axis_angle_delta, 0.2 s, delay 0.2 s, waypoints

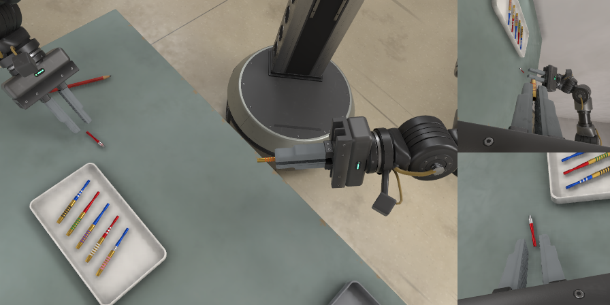R 556 -601 31, 42 56 -71, 80 -60 0, 16. L 645 -249 141, 6 -97 -25, -28 -26 93, 5. Camera 875 -381 636, -42 9 -90, -4 99 11

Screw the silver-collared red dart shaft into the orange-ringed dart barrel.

right position: 0.9 1.3 -1.5; rotation: 0.32 -0.72 0.61 0.5
left position: 0.0 0.0 0.0; rotation: -0.42 -0.91 -0.02 0.6; gripper: 0.0
